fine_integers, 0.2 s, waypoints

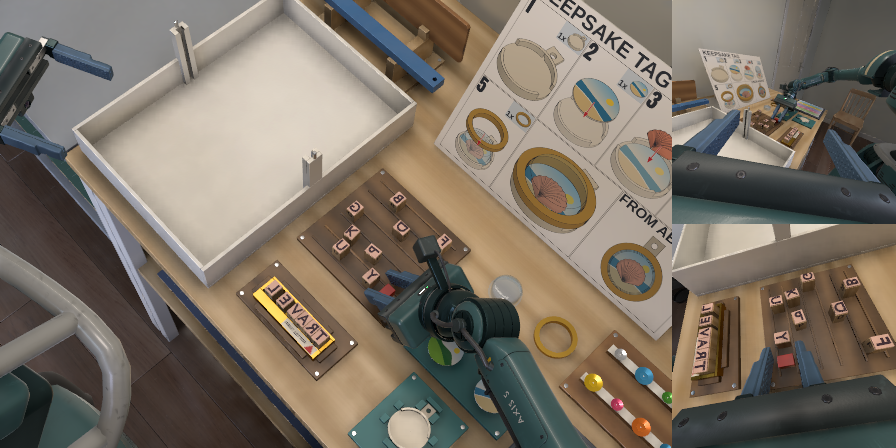R 453 -249 35, 37 60 -71, 85 -53 -1, 30. L 491 149 244, -9 -99 -7, -100 9 -1, 110. Base. Camera 10 -278 1092, 44 10 -89, 26 -97 2
45286,-24887,3525,-22763,-12620,-9325,2981,49063,14885,24391,11860,-13118,11201,11000,0,0,0

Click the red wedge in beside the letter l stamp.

45243,-24978,3524,-22771,-12677,-9413,0,49065,14887,24389,11859,-13117,11201,11000,4,-1,0
